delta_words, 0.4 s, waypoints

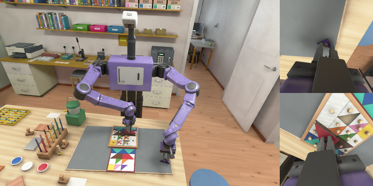R -51 842 856, 0 100 0, -69 0 -72, 10. L 205 858 625, 0 100 0, 99 0 -12, 23. Base. Camera 907, 2 51 86, 100 -4 0

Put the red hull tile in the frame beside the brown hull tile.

R down 6 tipaway 0 close 3 L left 1 down 4 tipaway 0 B500500501
